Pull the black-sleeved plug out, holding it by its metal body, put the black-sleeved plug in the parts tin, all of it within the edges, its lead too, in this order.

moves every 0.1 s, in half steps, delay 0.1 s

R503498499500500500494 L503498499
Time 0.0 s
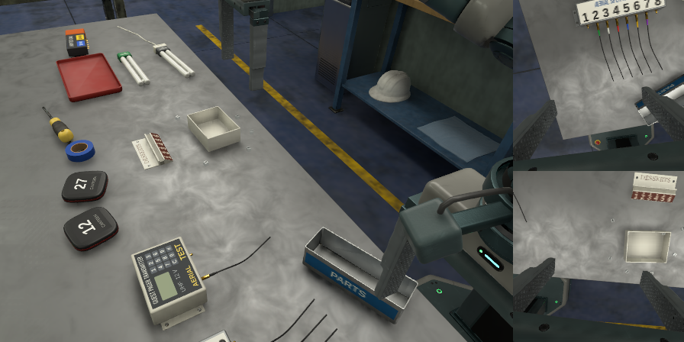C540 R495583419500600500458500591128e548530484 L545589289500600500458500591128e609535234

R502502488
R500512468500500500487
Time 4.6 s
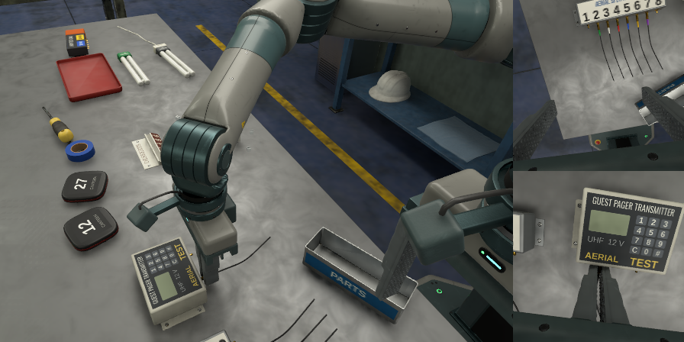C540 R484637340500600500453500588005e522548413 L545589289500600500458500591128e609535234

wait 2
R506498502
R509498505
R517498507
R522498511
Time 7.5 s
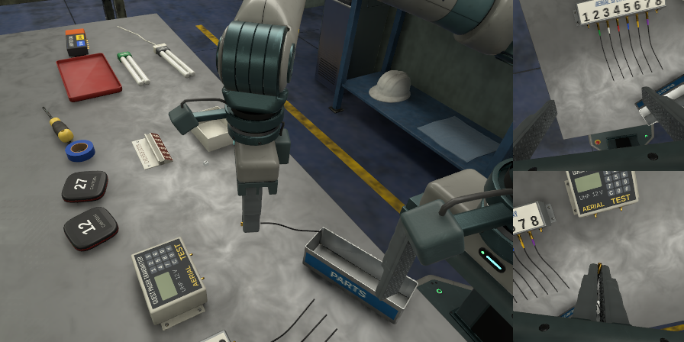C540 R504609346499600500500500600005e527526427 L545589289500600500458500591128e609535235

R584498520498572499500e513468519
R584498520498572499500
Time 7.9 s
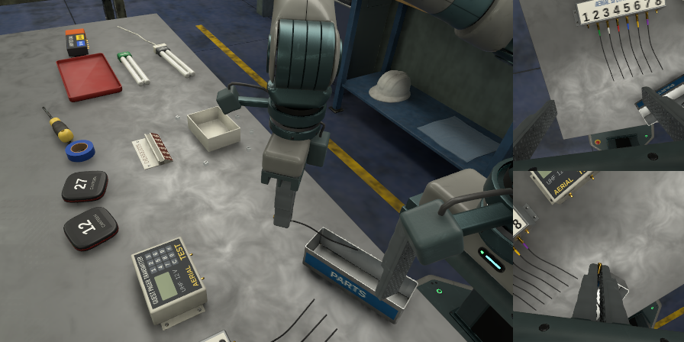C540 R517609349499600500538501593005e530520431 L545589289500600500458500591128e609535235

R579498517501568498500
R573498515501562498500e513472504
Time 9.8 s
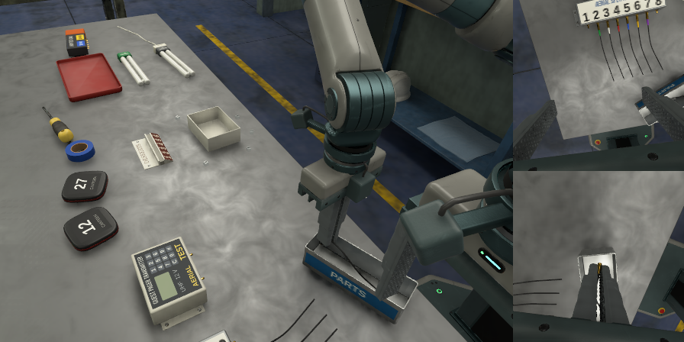C540 R534629352500600500580500560005e528523428 L545589289500600500458500591128e609535235

R502566501
R502550501
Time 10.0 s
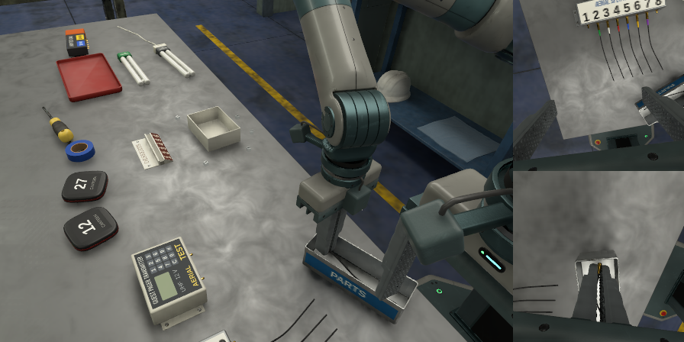C540 R534635352500600500580500560005e527526426 L545589289500600500458500591128e609535235

R502536501e488536498
R502522501e491530503
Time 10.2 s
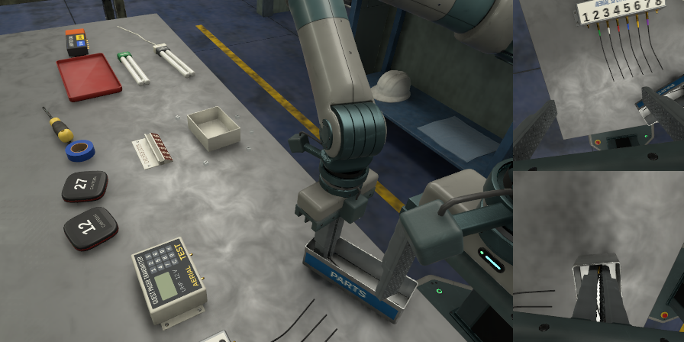C540 R534639353500600500580500560005e526529426 L545589289500600500458500591128e609535235

hold
hold
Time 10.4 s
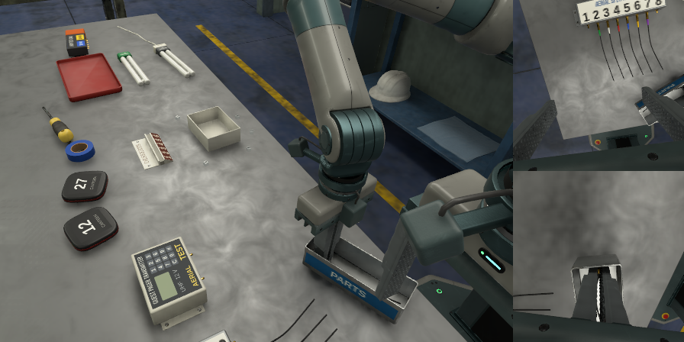C540 R534640353500600500580500560005e526531426 L545589289500600500458500591128e609535234

hold
hold
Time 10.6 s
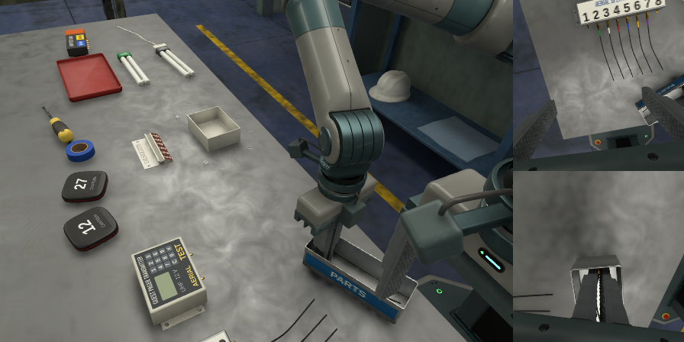C540 R534640353500600500580500560005e526531426 L545589289500600500458500591128e609535235

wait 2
R502498501500500500510
R502496501500500500505
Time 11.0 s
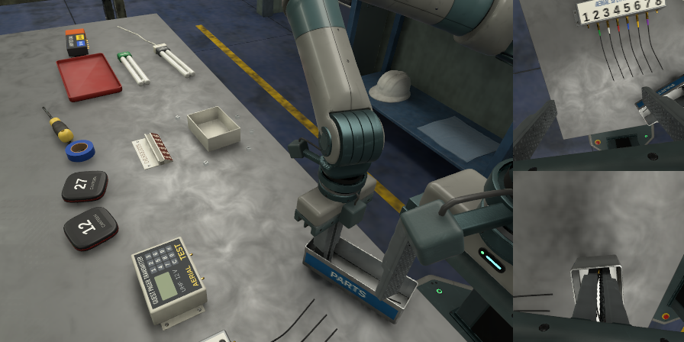C540 R534640353500600500580500560013e526531426 L545589289500600500458500591128e609535235

R502480501
R502460501
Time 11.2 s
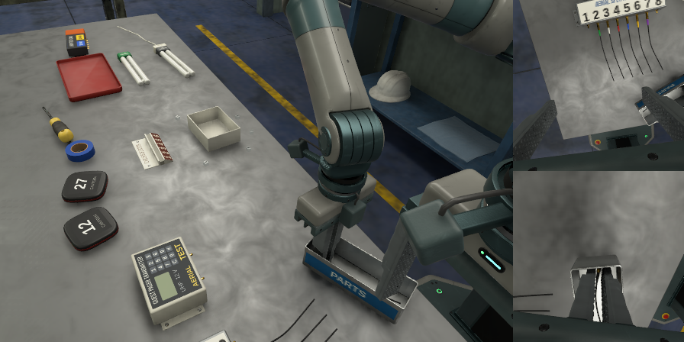C540 R534640353500600500580500560010e526531427 L545589289500600500458500591128e609535235

R503430499
R502408501500500500517
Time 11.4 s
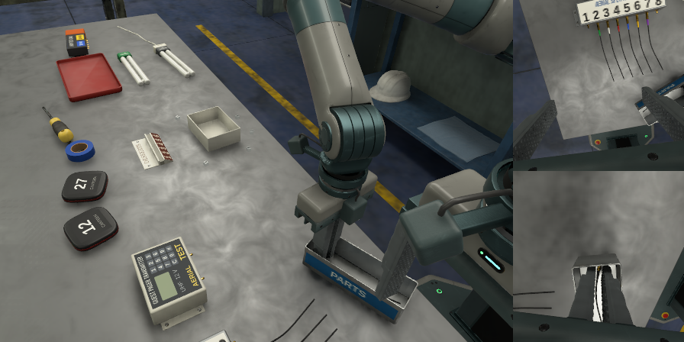C540 R534636353500600500580500560010e526529428 L545589289500600500458500591128e609535235

R502390501e522442522
R502384501500500500539
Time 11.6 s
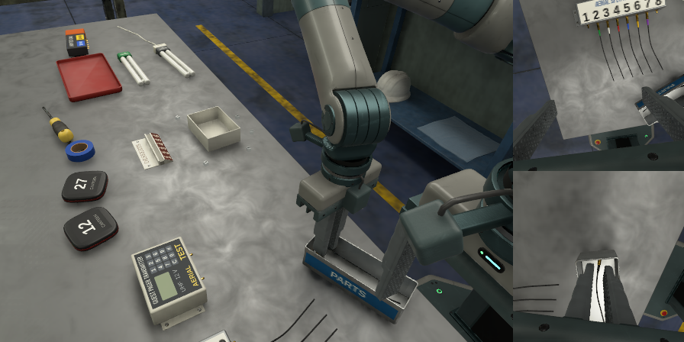C540 R534628353500600500580500560027e528525430 L545589289500600500458500591128e609535235

R503384499
R502392501500500500516
